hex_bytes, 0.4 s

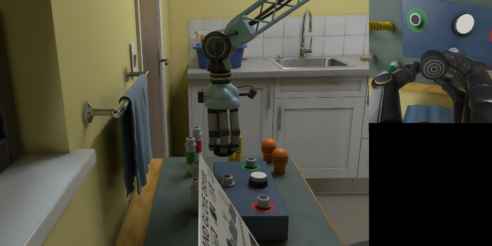R 96 389 1079, 1 100 1, 4 1 -100, 51, tips 0 -31 175, 30 31 178, 0 43 178, -30 17 176. Camera 577, -1 29 96, 100 3 0

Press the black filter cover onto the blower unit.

9EB9B786E7E7802B6EC3A800800800800800800800800800800800800
